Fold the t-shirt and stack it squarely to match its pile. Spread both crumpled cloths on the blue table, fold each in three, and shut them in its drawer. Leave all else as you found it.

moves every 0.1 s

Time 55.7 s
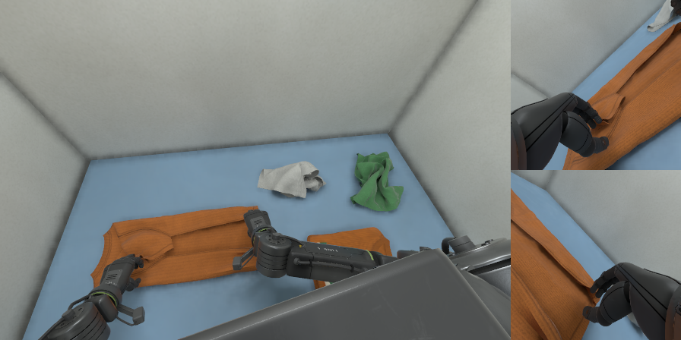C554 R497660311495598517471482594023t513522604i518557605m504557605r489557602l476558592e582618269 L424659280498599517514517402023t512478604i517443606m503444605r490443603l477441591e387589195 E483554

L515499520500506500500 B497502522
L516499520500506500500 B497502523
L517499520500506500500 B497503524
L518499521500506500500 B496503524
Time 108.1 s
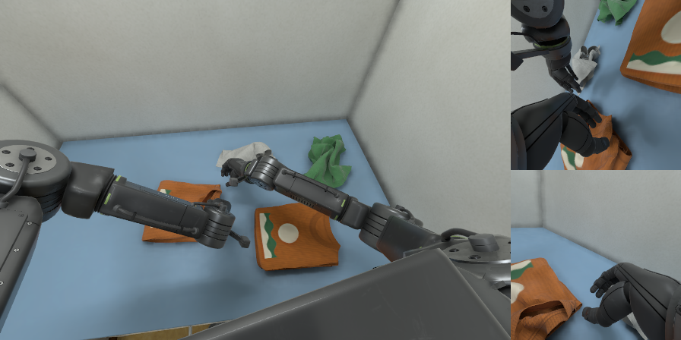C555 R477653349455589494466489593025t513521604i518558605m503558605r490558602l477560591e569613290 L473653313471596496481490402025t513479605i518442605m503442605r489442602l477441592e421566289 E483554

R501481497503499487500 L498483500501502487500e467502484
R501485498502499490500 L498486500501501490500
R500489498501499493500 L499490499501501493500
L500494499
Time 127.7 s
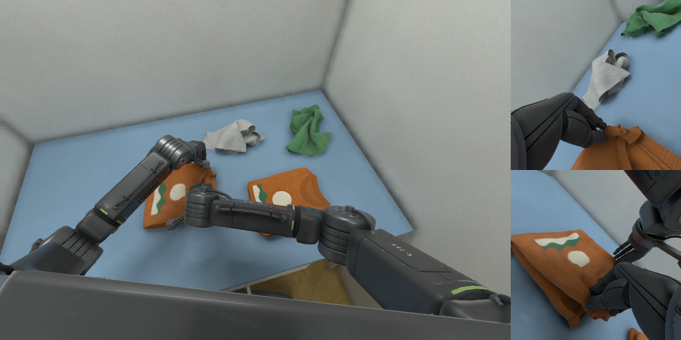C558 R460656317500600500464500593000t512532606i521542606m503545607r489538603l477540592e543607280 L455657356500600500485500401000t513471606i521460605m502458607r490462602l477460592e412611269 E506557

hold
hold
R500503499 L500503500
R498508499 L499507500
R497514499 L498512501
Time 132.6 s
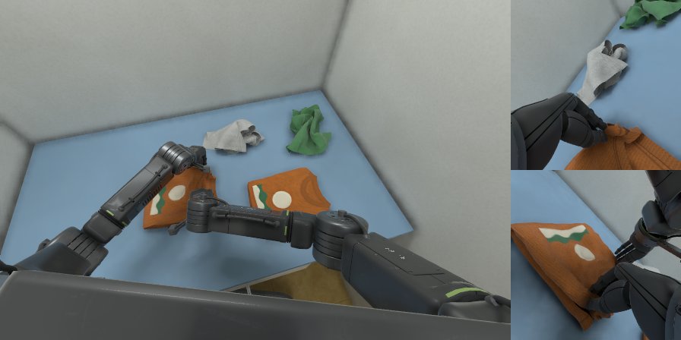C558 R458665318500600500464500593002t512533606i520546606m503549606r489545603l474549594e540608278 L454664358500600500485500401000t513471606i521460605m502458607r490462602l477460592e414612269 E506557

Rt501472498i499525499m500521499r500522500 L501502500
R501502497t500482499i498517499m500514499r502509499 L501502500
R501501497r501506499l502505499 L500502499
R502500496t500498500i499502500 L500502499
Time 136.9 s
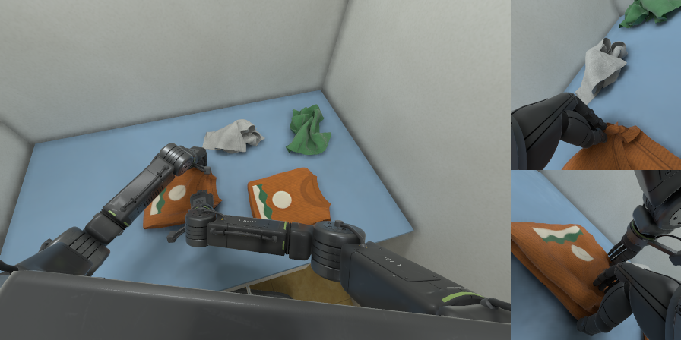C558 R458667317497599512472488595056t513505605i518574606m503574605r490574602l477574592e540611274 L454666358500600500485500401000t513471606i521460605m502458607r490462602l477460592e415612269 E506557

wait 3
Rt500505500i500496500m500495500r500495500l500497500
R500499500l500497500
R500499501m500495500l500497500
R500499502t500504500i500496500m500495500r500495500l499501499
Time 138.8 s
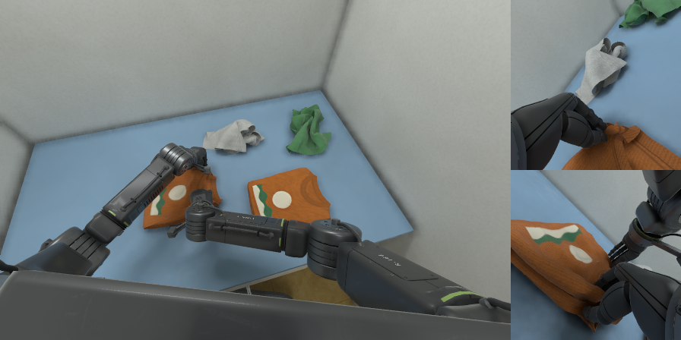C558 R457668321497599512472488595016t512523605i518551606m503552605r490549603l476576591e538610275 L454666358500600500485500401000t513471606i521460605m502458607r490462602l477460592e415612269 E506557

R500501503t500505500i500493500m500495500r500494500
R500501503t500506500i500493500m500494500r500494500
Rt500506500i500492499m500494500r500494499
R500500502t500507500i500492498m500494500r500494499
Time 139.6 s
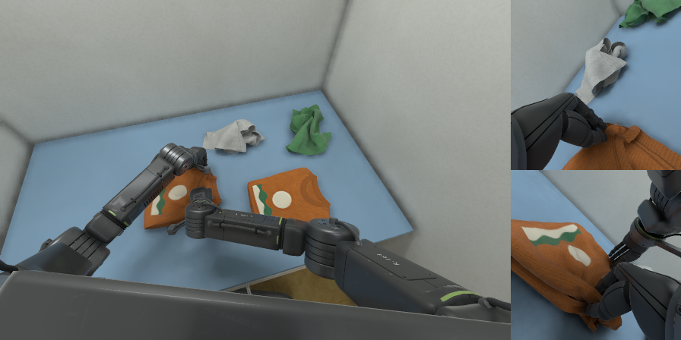C558 R457669323497599512472488595003t512525606i518541605m503541606r490539602l477576591e536610275 L454666358500600500485500401000t513471606i521460605m502458607r490462602l477460592e415612270 E506557

Rt502524492i498491496m501495497
hold
hold
Rl500501500
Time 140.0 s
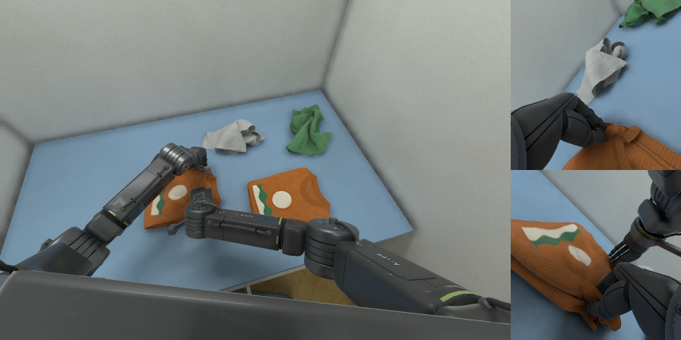C558 R456669323497599512472488595002t512528605i515542605m503542606r489539602l477574592e536610275 L454666358500600500485500401000t513471606i521460605m502458607r490462602l477460592e415612270 E506557

Ri501489496
hold
hold
R501498499 L500497499
R501495499 L501495499
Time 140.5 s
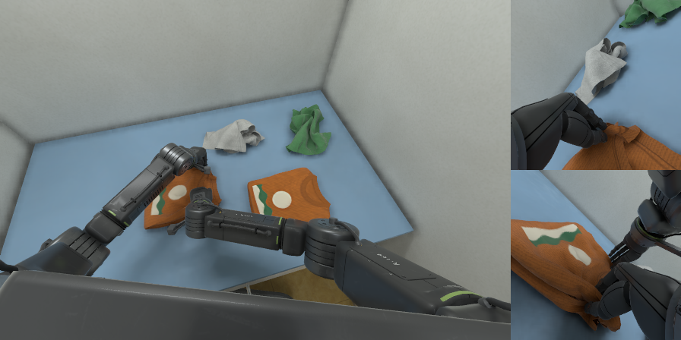C558 R456669323497599512472488595002t513527606i518542605m503542606r489539602l477575592e536610275 L454666358500600500485500401000t513471606i521460605m502458607r490462602l477460592e414612270 E506557

R502489499499500500500 L501490499
R502484500499499500500 L502487499
R502481500 L502484499
R503480499499499500500 L502483499
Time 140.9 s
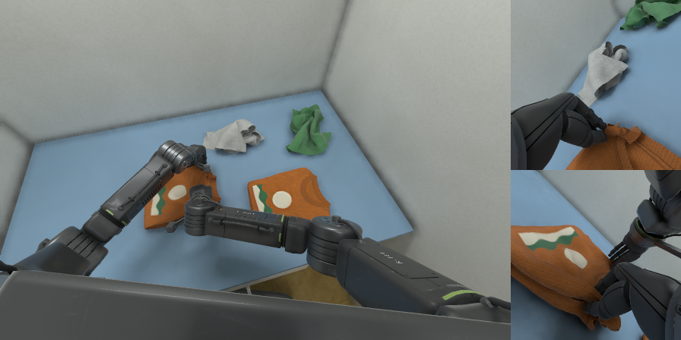C558 R457664323497599511471489595002t513527606i518542605m503542606r489539602l477575592e538609276 L454663358500600500485500401000t513471606i521460605m502458607r490462602l477460592e414612269 E506557

R503480498499499500500 L502482499
R502480498499499500500 L502482500
R502480499499499500500 L502482500
R502480499499499500500 L502483500
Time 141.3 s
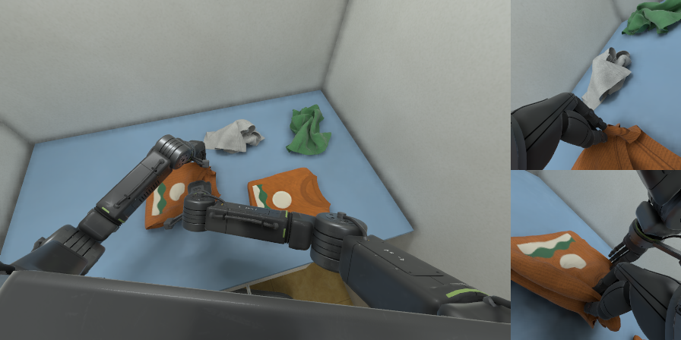C558 R457658322497599509470490595002t513527606i518542605m503542606r489539602l477575592e540609278 L455657358500600500485500401000t513471606i521460605m502458607r490462602l477460592e413611270 E506557

R502483500499499500500 L502486499
R502487499499499500500 L502489499
L501493499
R501496499
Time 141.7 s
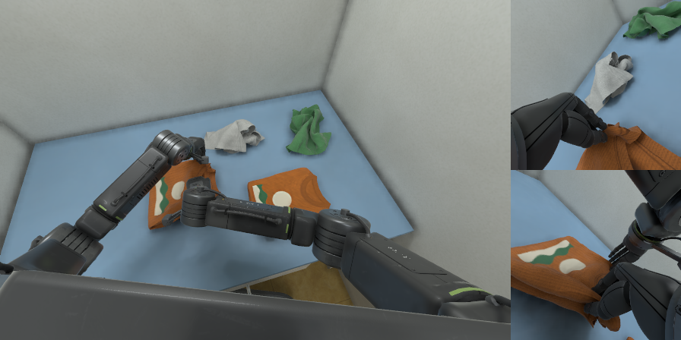C558 R458654322497600508469491595002t513527606i518542605m503542606r489539602l477575592e541608279 L455654358500600500485500401000t513471606i521460605m502458607r490462602l477460592e412610271 E506557

hold
hold
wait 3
R501496498 L501496498
R502493497e502496505 L502493498
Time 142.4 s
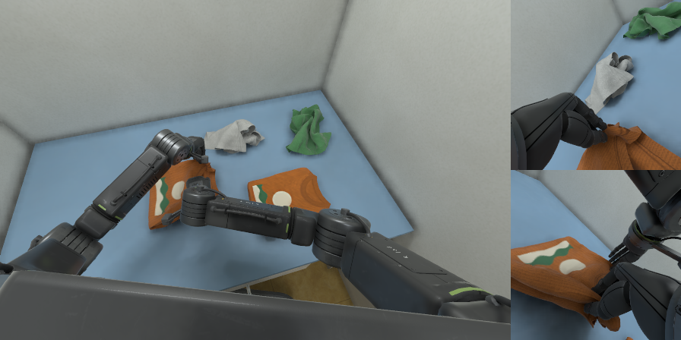C558 R458654322497600508469491595002t513527606i518542605m503542606r489539602l477575592e541608279 L455653358500600500485500401000t513471606i521460605m502458607r490462602l477460592e412610271 E506557

R503488497500499500500e504494509 L502488497500499500500
R504484496e506491512 L503484496
R505480495e508488515 L503480495
R506476494499498499500 L504477494501499501500
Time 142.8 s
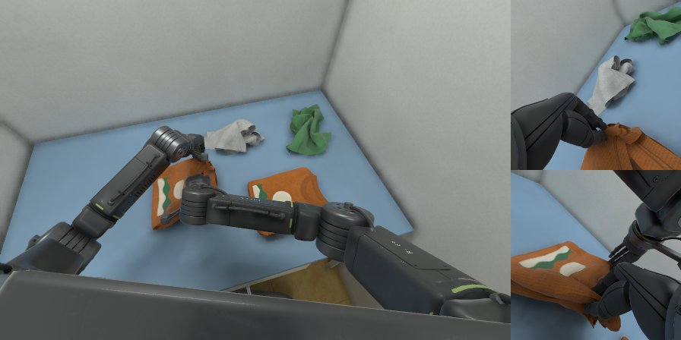C558 R458649321497600508468491594002t513527606i518542605m503542606r489539602l477575592e543606282 L456649357500600500486500401000t513471606i521460605m502459607r490462602l477460592e411609271 E506557

R508474492499498499500 L506474493
R508471491499497500500e511481520 L507472492500498500500
R509470490e513458537 L508471491
R511471491500498500500e513445544 L508471491
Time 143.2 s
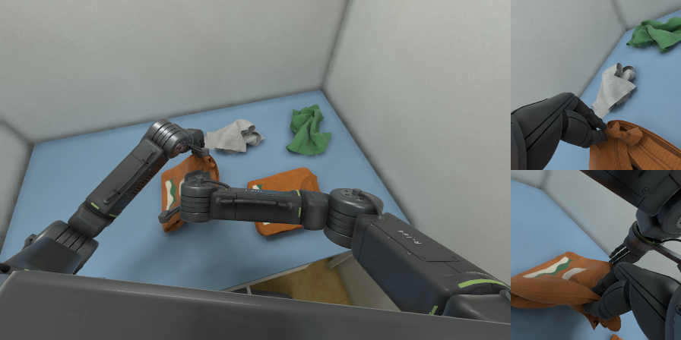C558 R460640319496600508466492594002t513527606i518542605m503542606r489539602l477575592e547600288 L457641355500600500487500401000t512471606i521460605m502459607r490462602l477460592e410608272 E506557

R513474491499498499500e511441541 L509473490500499500500e494491508
R514475490e509447531 L510474490e490487511
R515476488498497499500e509453524 L511476488500498500500e488484513
R516477487e510458519 L512476488e489482514
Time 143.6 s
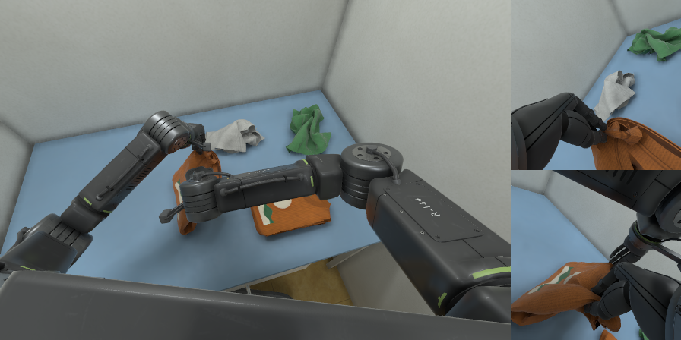C558 R464632316497600507464492593002t513528606i518542605m503542606r489539602l477575592e550582300 L460632352500600500488500401000t512471606i521460605m502459607r490462602l477460592e408605274 E506557

R517478487499497499500e512462515 L514477487e486476518
R518478487e512465512 L516478487500499500500e482466524
R520479487499497499500e514467510 L517479486e480457528
R521480487e515469508 L517480486500498500500e482451531
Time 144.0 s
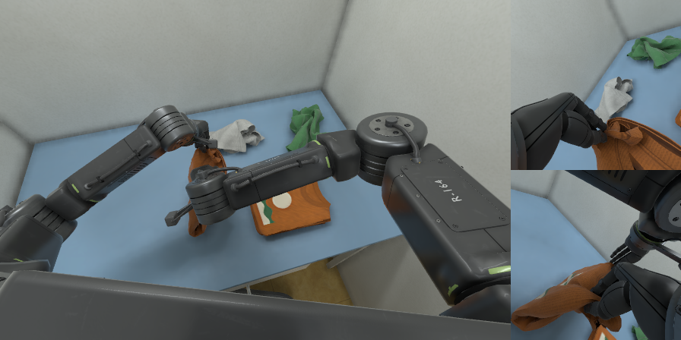C558 R470625312497600506461493592002t513528606i518542605m503542606r489539602l477575592e554571304 L465625348500600501490501401000t512471606i521460605m502459607r490462602l477460592e402596281 E506557

R522481486499497499500e516471506 L518481485e486448531
R522482485499497500500e517472505 L518482484e492448531
R522483485e516471504 L518484484499498500500e496450529
R521485486499498500500e514469503 L517485485e501454527
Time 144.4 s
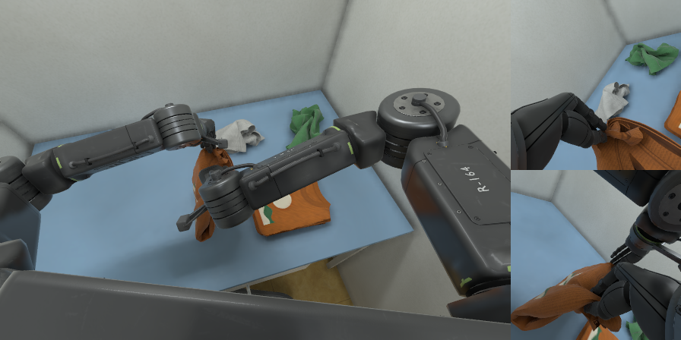C558 R476620308497600505458494591002t513528606i518542605m503542606r489539602l477575592e559562306 L470620344500600501492501400000t512471606i521460605m502459607r490462602l477460592e398580290 E506557

R519488488500498499500e511471502 L516488487e505462523
R517490489e510475501 L514490489e506467519
R514493491e507479500 L512492491500499500500e506475515
R511494493499499500500e506482500 L509494493e507480512
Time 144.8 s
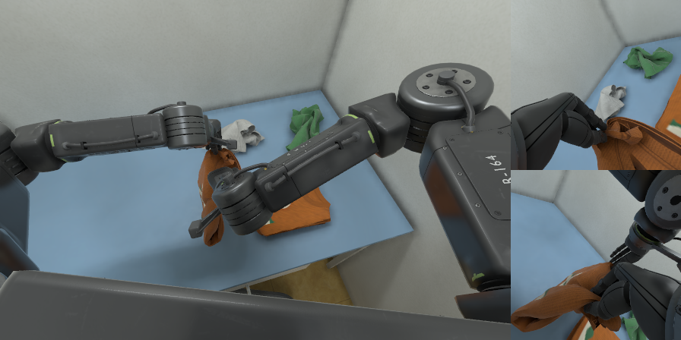C558 R481617305498600506457494590002t513528606i518542605m503542606r489539602l477575592e562553307 L474617340500600500493500400000t512471606i521460605m502459607r490462602l477460592e400569297 E506557

Re505488500 L506496495
R504498497
hold
hold
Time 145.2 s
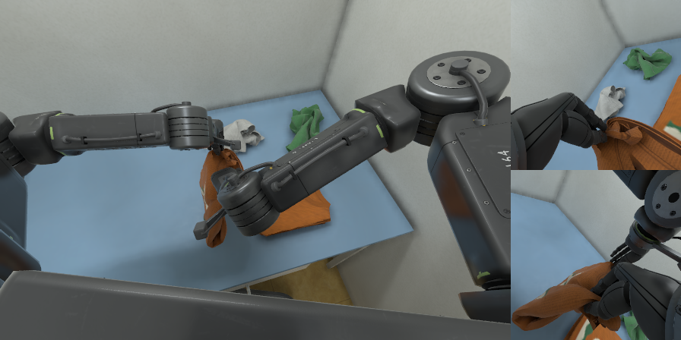C558 R484616304498600504456495590002t513528606i518542605m503542606r489539602l477575592e563550307 L476616339500600500494500400000t512471606i521460605m502459607r490462602l477460592e401566298 E506557

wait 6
R503499499e502496500 L503499499
R505499500e500490499 L505499499
R508499500e503486499 L508499500e507498506
R510500500e505486499 L510499500e508495508
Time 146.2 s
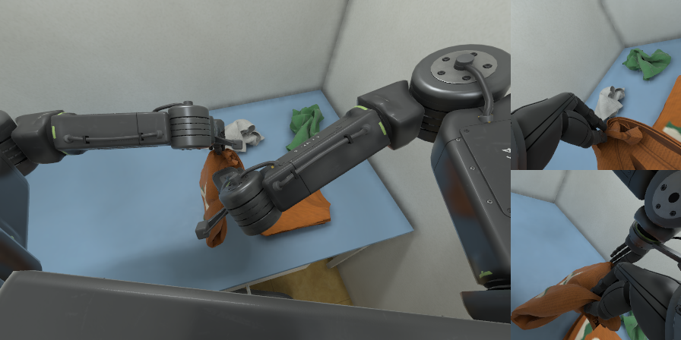C558 R484616304498600505456495590002t513528606i518542605m503542606r489539602l477575592e563548307 L477616339500600500494500400000t512471606i521460605m502459607r490462602l477460592e402566299 E506557

R513499501e509489498 L512499501e511492510
R514500501 L514500501e513493511
R517499502 L516500502e515493512
R519500502 L518500502e518493513
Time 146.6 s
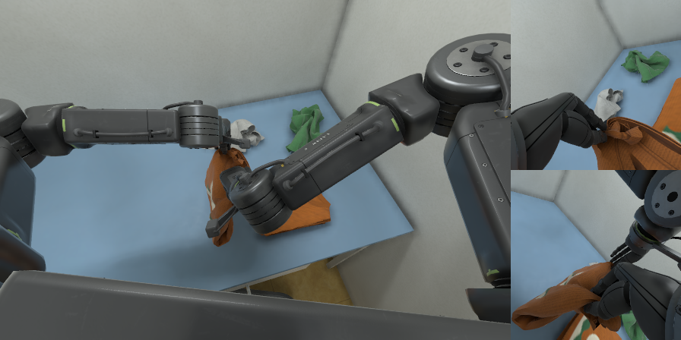C558 R489616305498600505456495590002t513528606i518542605m503542606r489539602l477575592e566545306 L481616340500600500494500400000t512471606i521460605m502459607r490462602l477460592e405563302 E506557

R521500503 L521500503e518491514
R522500503 L522500503e521489515
R524500503 L524500503e524486516
R525500503 L524500503500501500500e524484515
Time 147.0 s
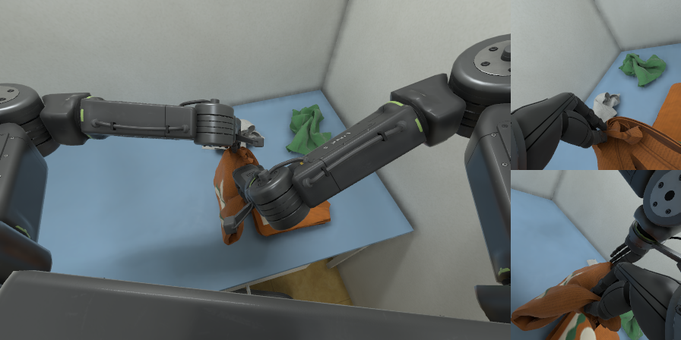C558 R495616306498600505456495590002t513528606i518542605m503542606r489539602l477575592e573544304 L488616341500600500494500400000t512471606i521460605m502459607r490462602l477460592e412560307 E506557

R525501503 L525500503e526482515
R525501504 L524500504e527481514
R524502504 L524501504e528483513
R524502504 L523501504e529482512
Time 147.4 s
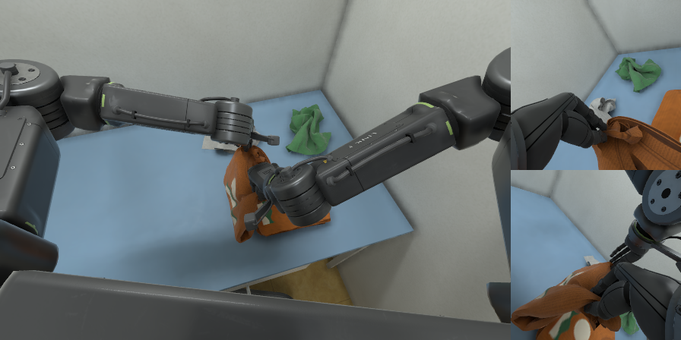C558 R502616307497600505456495590002t513528606i518542605m503542606r489539602l477575592e582543301 L494617343500600500493500400000t512471606i521460605m502459607r490462602l477460592e420554312 E506557

R523503505e526503488 L523502504e529485511
R523503505e527507486 L523503504e529485510
R523505505e526507486 L523505504e530485508
R523508504e525505486 L523507505e531486508
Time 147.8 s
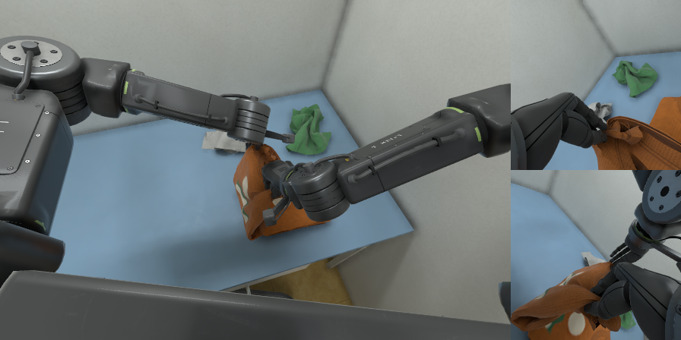C558 R509617309497600505456495590002t513528606i518542605m503542606r489539602l477575592e590544297 L502617344500600500493500400000t512471606i521460605m502459607r490462602l477460592e429549315 E506557

R523510504e522504487 L523509505e529494505
R523512504 L522511505e528503505
R522513505 L522513504e525508505
R521514505 L521514504
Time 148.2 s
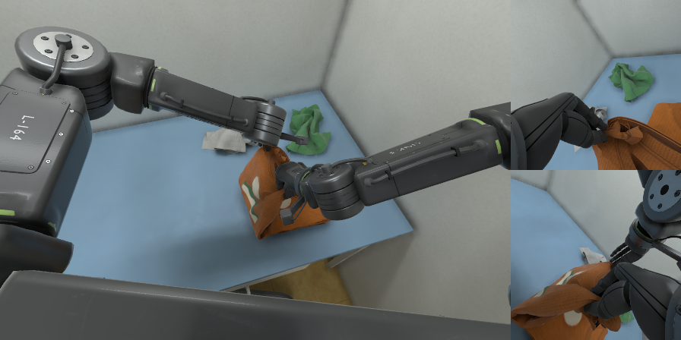C558 R518621311497600505456495590002t513528606i518542605m503542606r489539602l477575592e597546293 L510622347499600500493500400000t512471606i521460605m502459607r490462602l477460592e438549317 E506557

R520514504 L520514504
R519515504e518512487 L519515504
R518515504e517513486 L518515504e514510500
R517515504e516517485 L517515503e520514500
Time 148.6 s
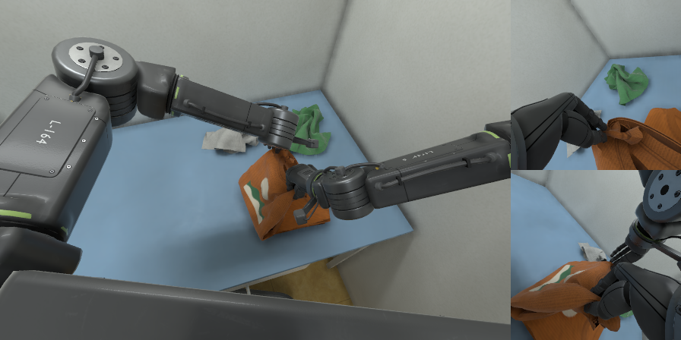C558 R524626313497600504456495590002t513528606i518542605m503542606r489539602l477575592e603549288 L516627348500600500493500400000t512471606i521460605m502459607r490462602l477460592e445552317 E506557

R516515504e516518484 L516515503e516519499
R515515503e514518485 L515515503
R514516503e512512488 L514515503
R513516503501500500500 L512516503
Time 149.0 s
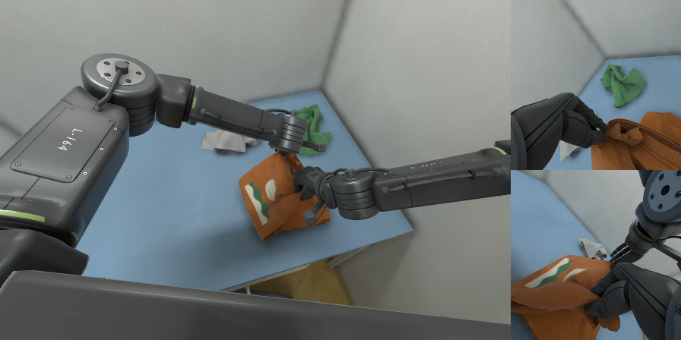C558 R529631314497600504456495590002t513528606i518542605m503542606r489539602l477575592e608555284 L521632350499600500493500400000t512471606i521461605m502459607r490462602l477460592e450558317 E506557

R512515503 L511515502500500499500
R510514502 L509514502
R508513501 L508512502
R506512501e503510495 L506511501
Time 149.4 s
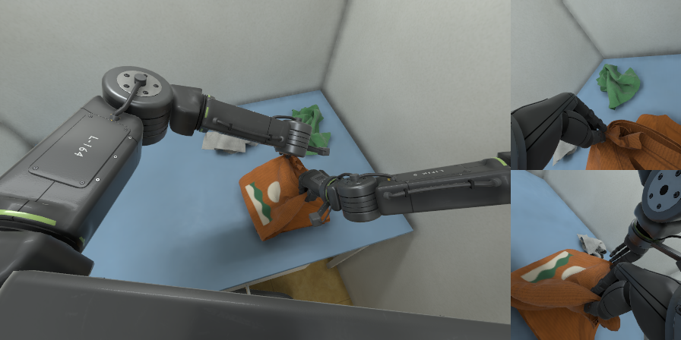C558 R533637316497600505456494590002t513528606i518542605m503542606r489539602l477575592e610558281 L525637351500600500493500400000t510470605i520462604m502460607r490462602l477460592e454562316 E506557

R505510500e504510494 L505510500500500500500
R504508501e503511494 L504509500
R504506500e503509494 L503507500
R502505500 L502505500
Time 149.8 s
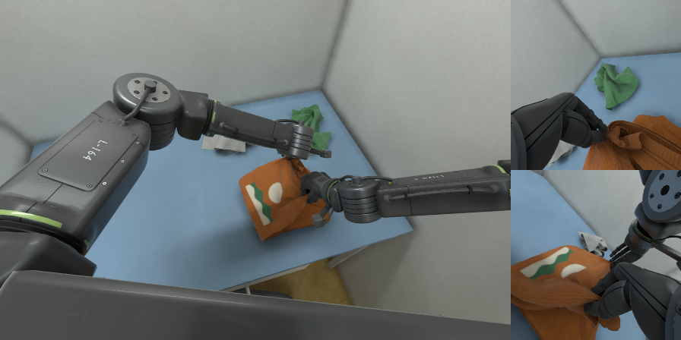C558 R535639316497600505456494590002t513528606i518542605m503542606r489539602l477575592e611560279 L527640351500600500493500400000t510470605i520462604m502460607r490462602l477460592e457564315 E506557

L501503500
hold
R499500499
hold
hold
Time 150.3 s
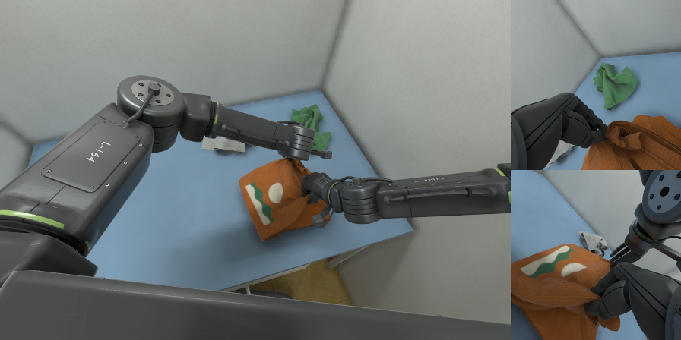C558 R535641316497600505456494590002t513528606i518542605m503542606r489539602l477575592e611561279 L527641352500600500493500400000t510470605i520462604m502460607r490462602l477460592e457565315 E506557

hold
hold
R498499499 L497499499
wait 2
R498499499
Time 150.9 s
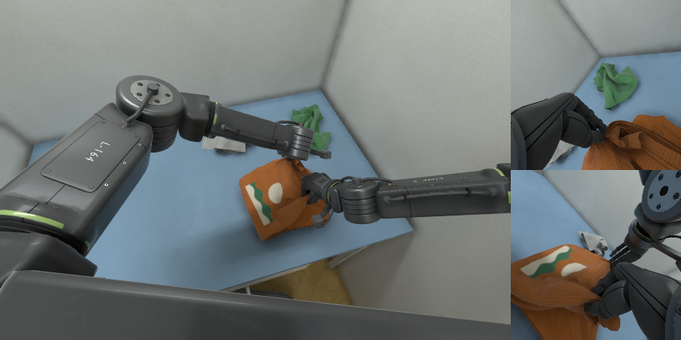C558 R535640316497600505456494590002t513528606i518542605m503542606r489539602l477575592e611561279 L527641352500600500493500400000t510470605i520462604m502460607r490462602l477460592e457565315 E506557

hold
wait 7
R500501499 L500500499
R501503500 L502502500
R503505500500501499500 L505504500500501500500
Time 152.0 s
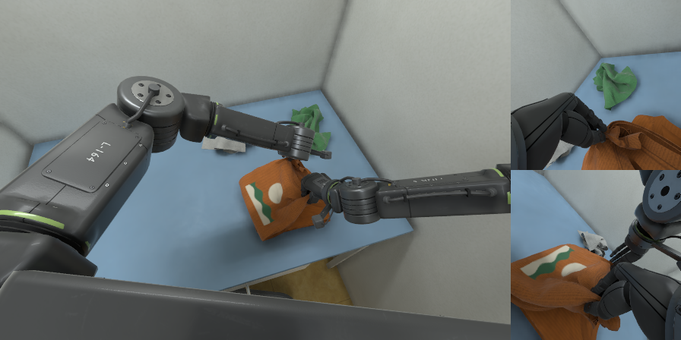C558 R535641316497600505456494590002t513528606i518542605m503542606r489539602l477575592e611562279 L527641352500600500493500400000t510470605i520462604m502460607r490462602l477460592e457565315 E506557

R504507501 L507506501
R506510501500502500500 L509509501500502500500
R507512501500502500500 L509511502501502500500
R507513501500503500500 L510513502501502499500
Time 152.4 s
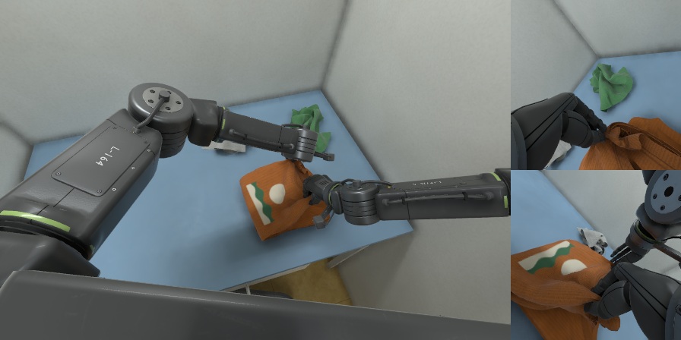C558 R537644317498600505457494590002t513528606i518542605m503542606r489539602l477575592e611563278 L530644352500600500491500400000t510470605i520462604m502460607r490462602l477460592e461567314 E506557

R507513500 L509513502501502499500
R506514500500502500500 L509513501500503499500e510516494
R506514500500502500500 L508513501e509518493
R505515501500502499500 L508513501500502500500e509519492
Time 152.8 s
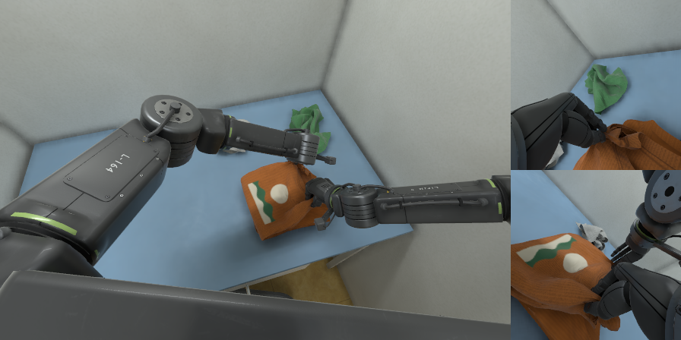C558 R539649317498600505460495591002t513528606i518542605m503542606r489539602l477575592e612566277 L534649353500600500489500401000t510470605i520462604m502460607r490462602l477460592e464571312 E506557

R505514501500502499500 L507514501501502500500e509519491
R504515500500502499500 L507515501501502500500e508518490
R504515500500502500500 L505515501501502500500e509517491
R503514500500502500500 L505514500e508516491
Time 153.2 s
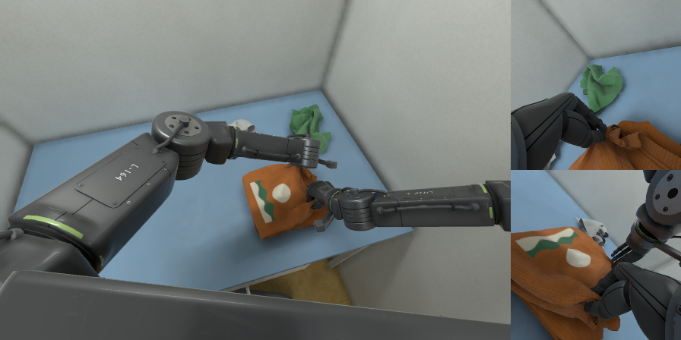C558 R541653318499600505462495592002t513528606i518542605m503542606r489539602l477575592e611569276 L536653354500600500487500401000t510470605i520462604m502460607r490462602l477460592e466577310 E506557

R503512499 L504513499500502500500t504480493e506515491
R502509499500501500500 L503510500e505513492
R501507499500501500500 L501507499500501499500e503511494
L500504499e502507496
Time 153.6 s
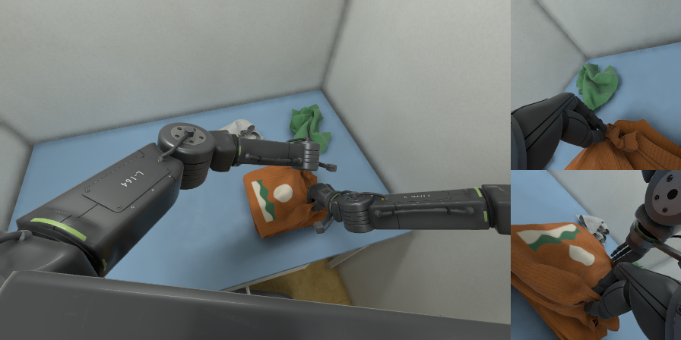C558 R542657318498600505463495593002t513528606i518542605m503542606r489539602l477575592e611571276 L537657354500600500485500401000t510470605i520462604m502460607r490462602l477460592e468582307 E506557

Le501504498
hold
R499500499
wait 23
R500500498t501517494i499494497m500498498r499503501l500498501
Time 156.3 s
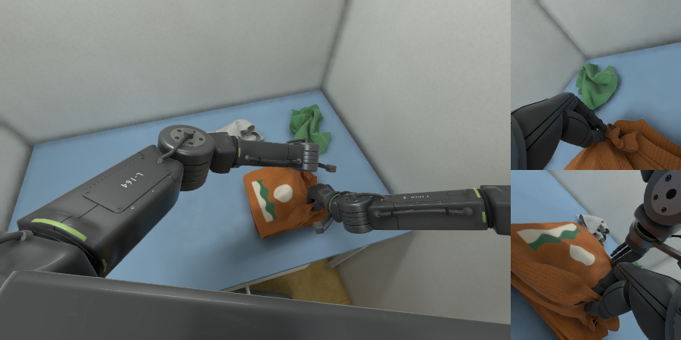C558 R542658318498600505464495593002t513528606i518542605m503542606r489539602l477575592e610571276 L537658354500600500485500401000t510470605i520462604m502460607r490462602l477460592e468582307 E506557

R500500497t500504497i500508501m500508499r499511501l500492501
Rt500494499i500515500m500517501r500518500l501487500
R500499497t500490500i499516500m500514500r500515500l501491500
R500499497t500488501i499514499m500511500r499511500l500496499
